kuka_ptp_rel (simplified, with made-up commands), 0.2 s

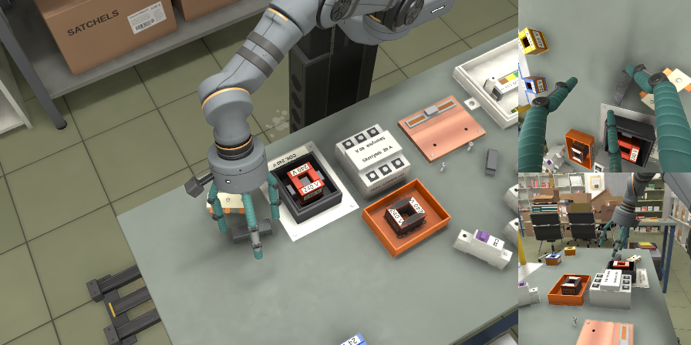R joints 29 43 47 67 4 66 124, 446 -542 1098, 35 -9 -93, -67 -72 -19, 106. Torso joints 888. Camera 876 -695 2072, -48 20 -86, 47 88 -5

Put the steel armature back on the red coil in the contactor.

PTP_REL {A1 0.31, A2 -0.28, A3 0.52, A4 -0.38, A5 0.06, A6 0.16, A7 0.06}
